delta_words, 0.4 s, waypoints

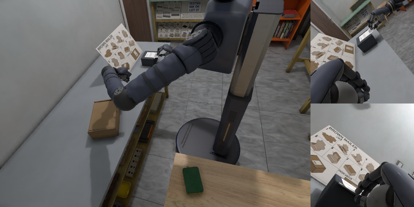R -57 741 1221, -79 57 23, -55 -82 16, 0, tips 16 40 124, 21 54 125, 4 55 126, -12 52 122, -28 51 109. L -263 677 848, 4 98 20, -20 21 -96, 0, tips 15 -41 124, 21 -51 126, 4 -49 125, -13 -51 122, -28 -53 109. Base. Camera 1583, -9 73 68, 99 12 0

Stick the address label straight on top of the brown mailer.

R right 6 up 2 near 3 tipaway 0t501510497i500497499m500496499r500498499l500500500 L away 1 tipaway 0 open 1t500497499i500504499m500501499r500499500l500500500 B499500500
